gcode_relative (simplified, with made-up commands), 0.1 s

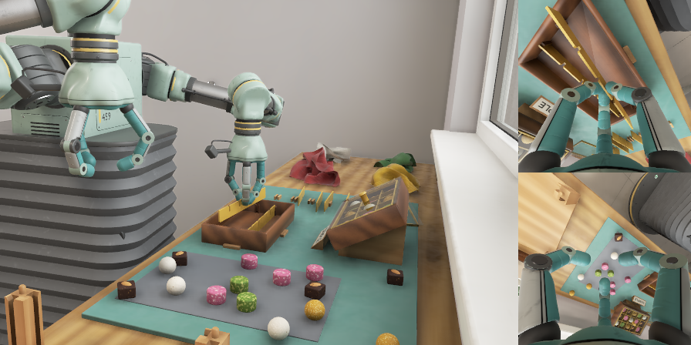R 318 -420 230, 0 1 -100, 0 100 1, 44, tips 0 -30 132, 26 15 132, -26 15 132. L 415 17 83, 0 0 -100, -97 25 0, 2, tips 0 10 147, 7 -5 146, -7 -5 146. Base. Camera 676 -999 384, -22 95 -22, 97 23 4

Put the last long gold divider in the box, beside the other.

T1 G91 G1 X0.0 Y0.0 Z0.0 A0.0 B0.0 C0.0 S44.3
T2 G91 G1 X-1.3 Y0.2 Z-0.3 A0.1 B1.5 C0.0 S0.5
